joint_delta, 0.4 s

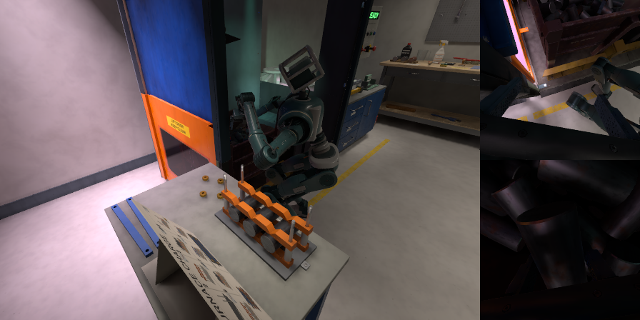R joints 66 60 -103 63 120 -66 -15, 416 -419 477, -16 39 -91, 5 -92 -40, 62. L joints 74 72 -32 129 116 -94 -1, 332 217 906, 23 -47 -85, -90 -44 0, 110. Torso joints 141. Base. Camera 65 1297 1369, 22 -82 -52, -97 -24 -2

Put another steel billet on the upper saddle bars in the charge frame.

R525522506531490480519490 L494509503504503506495500 T501 B500500500
